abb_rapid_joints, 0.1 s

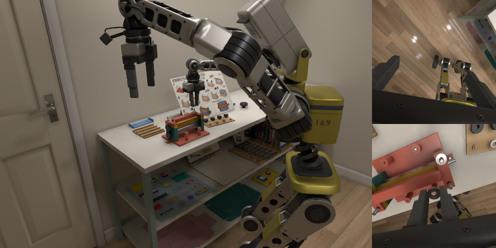R joints 102 61 -96 89 -84 95 72, 470 -353 175, -1 1 -100, -70 -72 0, 19. L joints -33 147 49 59 130 -111 16, 458 317 442, 0 0 -100, 0 -100 0, 110. Torso joints 371. Base. Camera 157 985 622, 24 -89 -38, -97 -25 -5
T_ROB_R: MoveAbsJ [101.9,60.7,-95.6,88.7,-83.7,95.2,72.3], vmax, fine, tool0;
T_ROB_R: g_MoveTo 19.5;
T_ROB_L: MoveAbsJ [-32.8,146.6,49.2,58.6,130.1,-111.3,15.8], vmax, fine, tool0;
T_ROB_L: g_MoveTo 110.0;
Set_torso [371.2];
Set_base [0.0,0.0,0.0];

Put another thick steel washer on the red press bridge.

T_ROB_R: MoveAbsJ [99.8,50.4,-94.8,83.5,-83.6,93.7,73.6], vmax, fine, tool0;
T_ROB_R: g_MoveTo 8.5;
